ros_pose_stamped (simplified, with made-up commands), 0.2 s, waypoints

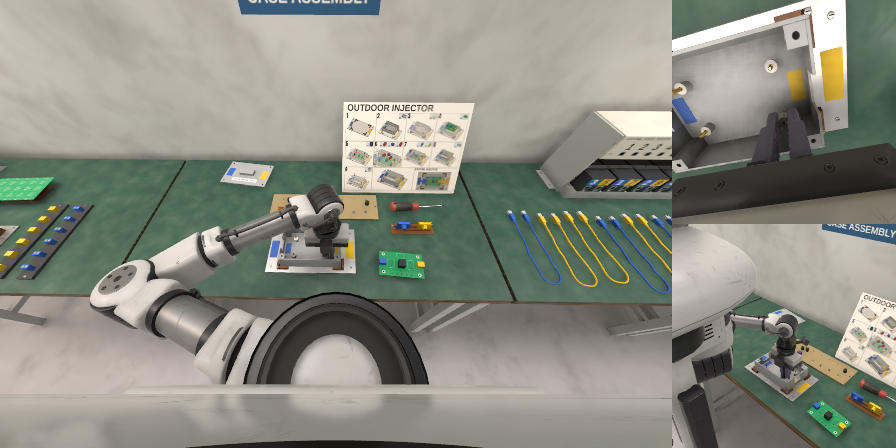R 553 24 41, 0 0 -100, -2 -100 0, 11. Base. Head 0 55. Camera 242 0 631, 57 0 -82, 0 -100 0
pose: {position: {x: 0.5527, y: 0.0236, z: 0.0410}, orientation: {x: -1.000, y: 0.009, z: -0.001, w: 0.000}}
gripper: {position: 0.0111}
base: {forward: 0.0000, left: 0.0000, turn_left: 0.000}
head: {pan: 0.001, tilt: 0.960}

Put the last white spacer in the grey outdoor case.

pose: {position: {x: 0.5526, y: 0.0236, z: 0.0284}, orientation: {x: -1.000, y: 0.009, z: -0.001, w: 0.000}}
gripper: {position: 0.0073}
base: {forward: 0.0000, left: -0.0001, turn_left: 0.000}
head: {pan: -0.001, tilt: 0.959}
